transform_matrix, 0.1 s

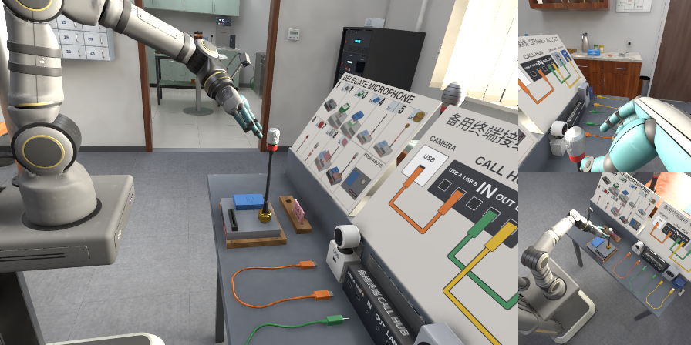R 475 -21 1069, 67 -13 -73, -19 -98 0, 25, tips 13 14 104, 13 66 106, 6 36 63. Base. Camera 331 -649 1266, 22 88 -42, 98 -20 8
matrix: 0.713 -0.193 0.674 0.475 -0.141 -0.981 -0.131 -0.021 0.687 -0.001 -0.727 1.069; gripper: 0.025; thumb: 0.013 0.014 0.104; index: 0.013 0.066 0.106; middle: 0.006 0.036 0.063
base: 0.000 0.000 0.000

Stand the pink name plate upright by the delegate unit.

matrix: 0.714 -0.194 0.672 0.460 -0.143 -0.981 -0.132 -0.019 0.685 -0.002 -0.729 1.071; thumb: 0.013 0.013 0.104; middle: 0.006 0.036 0.062
